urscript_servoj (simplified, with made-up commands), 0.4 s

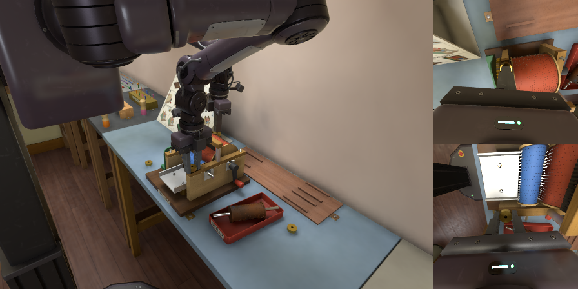R joints 96 20 -124 120 -59 -11 -86, 316 -70 999, 0 0 -100, 100 4 0, 25. L joints 87 16 -107 78 -71 1 -42, 516 62 1018, 0 0 -100, -25 -97 0, 0. Torso joints 912. Base. Camera -41 -610 1444, 55 67 -49, 78 -62 4
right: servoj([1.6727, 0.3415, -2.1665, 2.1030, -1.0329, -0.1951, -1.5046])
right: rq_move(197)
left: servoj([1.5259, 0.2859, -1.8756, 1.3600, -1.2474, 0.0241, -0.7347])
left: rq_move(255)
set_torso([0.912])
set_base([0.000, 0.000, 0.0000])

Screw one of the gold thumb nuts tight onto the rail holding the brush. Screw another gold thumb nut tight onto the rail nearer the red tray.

right: servoj([1.5727, 0.3927, -2.0683, 2.0818, -1.1316, -0.2379, -0.7052])
right: rq_move(216)
left: servoj([1.5146, 0.2841, -1.8680, 1.3531, -1.2495, 0.0118, 0.1547])
set_torso([0.914])
set_base([0.000, 0.000, -0.0001])
